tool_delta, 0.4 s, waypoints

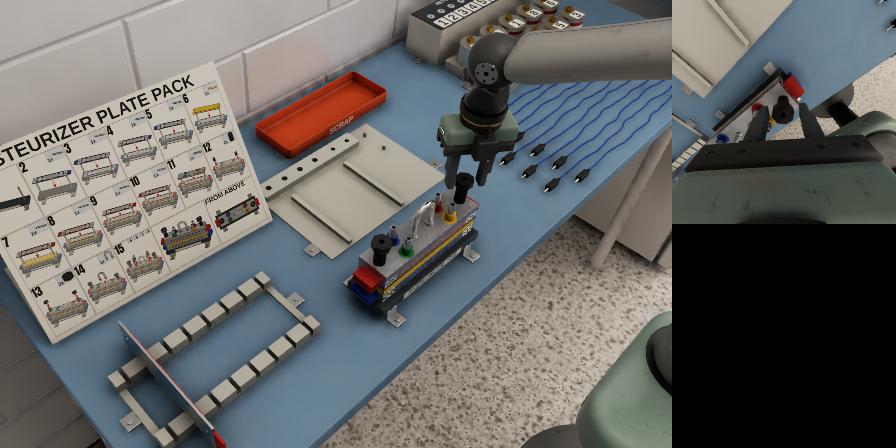R 241 709 766, 0 100 0, 99 0 17, 43. Base. Camera 1724, 3 73 68, 100 -4 0

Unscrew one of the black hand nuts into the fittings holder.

R500500500500500609500 B500500500
